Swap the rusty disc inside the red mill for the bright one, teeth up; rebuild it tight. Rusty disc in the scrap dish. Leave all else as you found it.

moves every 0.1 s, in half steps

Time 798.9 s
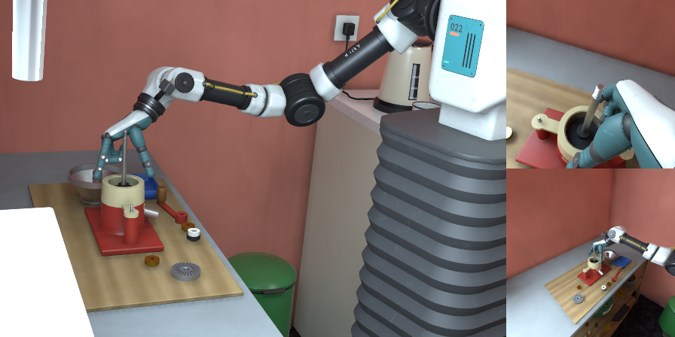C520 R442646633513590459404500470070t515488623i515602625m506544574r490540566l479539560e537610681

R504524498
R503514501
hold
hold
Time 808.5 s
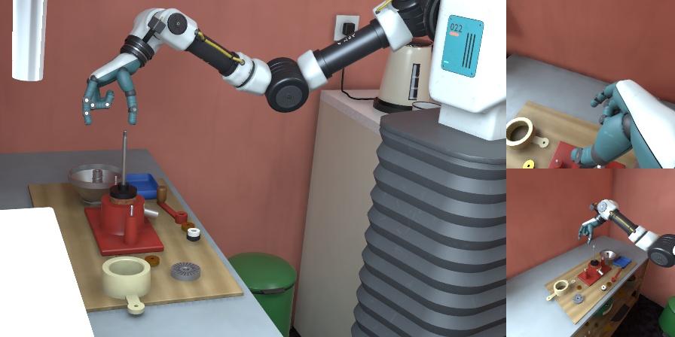C520 R437611622514589458406500467048t515503625i515590625m506544574r490540566l479539560e526598670

R519510559499498498500
R526552541
R527584528498498501500
R520606515
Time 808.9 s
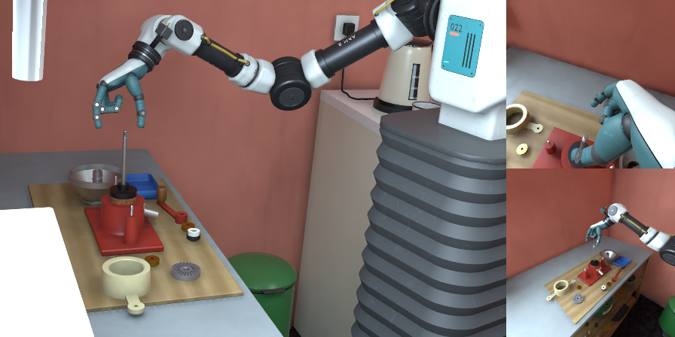C520 R441620632515589457406500466048t515503625i515590625m506544574r490540566l479539560e530602682

R513612510
R509608505
R507596501
R504568500
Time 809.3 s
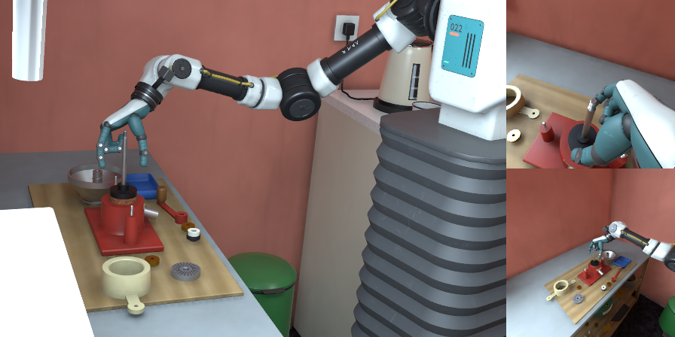C520 R442641633516589457406500466048t515503625i515590625m506544574r490540566l479539560e535607682

R504544500
R503518501
hold
hold
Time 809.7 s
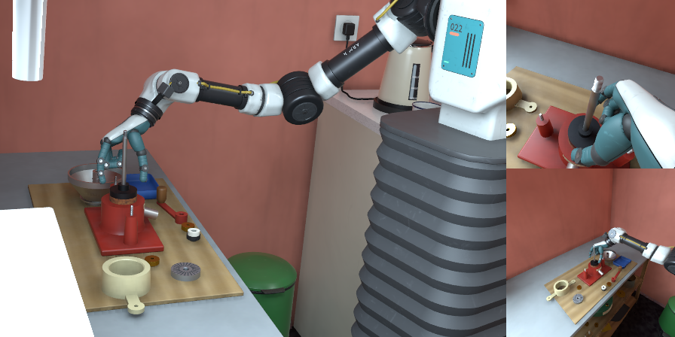C520 R442648633516589457406500466048t515503625i515590625m506544574r490540566l479539560e536609681

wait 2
R504508498
R504522498
R504528498502498499500
R504524498
